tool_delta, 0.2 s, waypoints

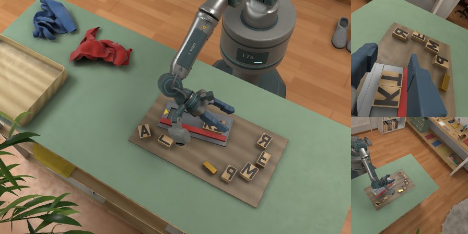R 128 1130 586, 74 57 -36, -42 -3 -91, 62. Base. Camera 1221, -3 87 49, 100 4 0

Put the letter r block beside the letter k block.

R536495546492499506500 B500500500
